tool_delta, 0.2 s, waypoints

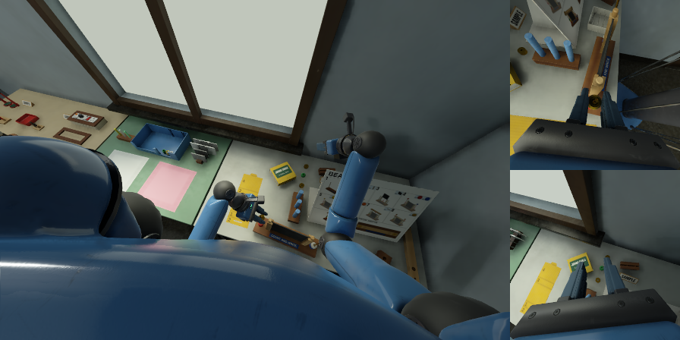R 279 540 426, -14 79 60, 97 0 23, 33. L 31 708 183, 60 78 -19, -31 0 -95, 25. Base. Camera 868, 0 86 50, 100 0 0

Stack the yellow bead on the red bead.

R500500500 L476500529500500500495 B500500500
